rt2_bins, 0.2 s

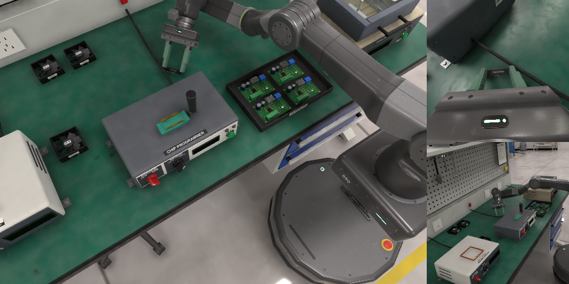R 379 -659 801, 61 47 -64, 61 -79 0, 51. Camera 638 -23 1586, -25 -38 -89, -84 54 1

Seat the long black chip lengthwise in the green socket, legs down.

0 129 129 145 132 129 118 149
